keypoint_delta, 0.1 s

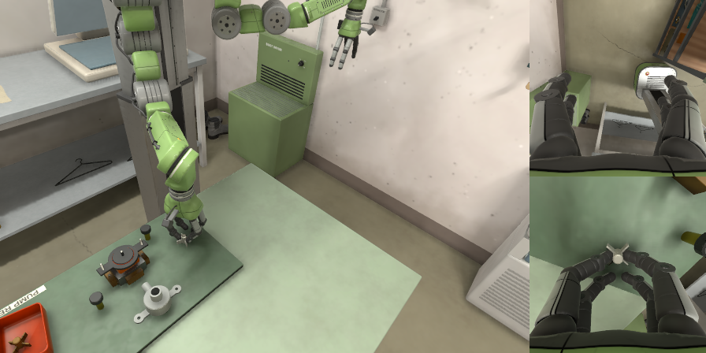R -159 713 570, 0 100 0, -97 0 26, 12, tips 18 -13 147, 18 15 147, -18 13 146, -18 -11 147. L 345 458 1259, 0 100 0, -52 0 -86, 126, tips 18 74 147, 18 -74 147, -18 -74 147, -18 74 147. Base. Camera 745, 5 65 75, 100 -8 0

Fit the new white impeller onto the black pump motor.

R500499500488501503512501496t500514494i500480490m500483492r500518490 L500500500500500500500500500 B500500500
